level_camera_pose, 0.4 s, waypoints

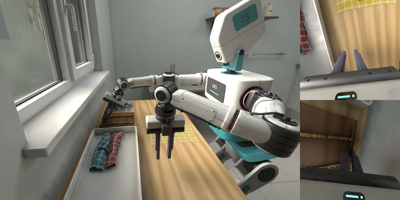R -295 457 919, -50 87 -5, -86 -50 -9, 12. L 45 409 505, -1 100 9, 100 1 9, 32. Base. Camera 485, -1 34 94, 100 1 0
R426614480450587495414450491012 L511602376499600509600501509032 B500500500

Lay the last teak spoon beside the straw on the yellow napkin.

R427610480450587496414450491010 L511602376498600509599501510032
